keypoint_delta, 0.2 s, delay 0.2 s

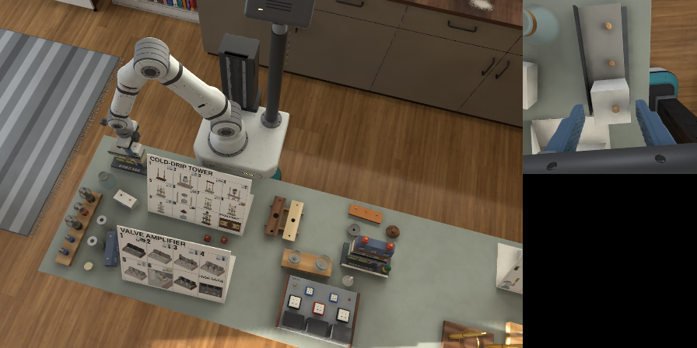R -486 1538 792, 0 100 0, 24 0 97, 58. Base. Camera 2474, 2 92 40, 100 -3 0

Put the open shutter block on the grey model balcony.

R486471426480501502497500506 B500500500
